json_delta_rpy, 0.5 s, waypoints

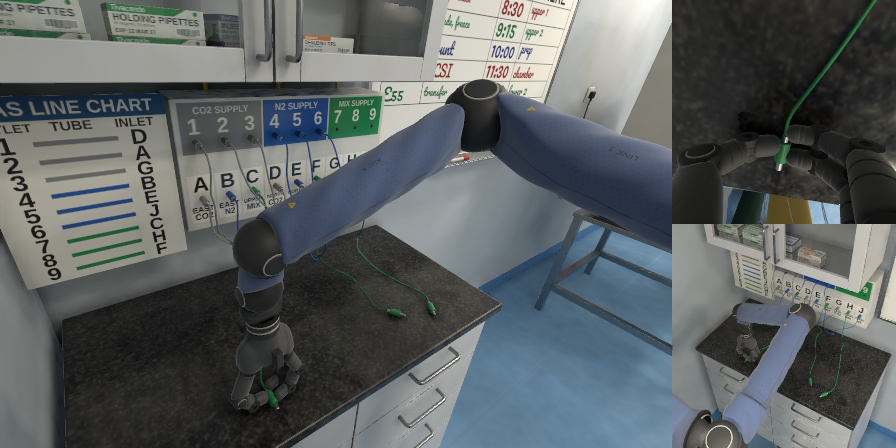R 748 71 2, -7 0 -100, -2 -100 0, 6, tips 0 -16 158, 15 12 159, -15 13 159. Base. Camera 367 320 644, 60 -64 -47, -70 -71 7

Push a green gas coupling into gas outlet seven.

{"arm": {"position": {"x": -0.5, "y": 1.1, "z": 44.1}, "rotation": {"roll": 2.6, "pitch": -0.2, "yaw": -5.5}, "grip": 0.00, "thumb": {"thumb_x": 0.0, "thumb_y": 12.1, "thumb_z": -7.0}, "index": {"index_x": 0.0, "index_y": -9.1, "index_z": -4.0}, "middle": {"middle_x": 0.0, "middle_y": -11.0, "middle_z": -4.9}}}
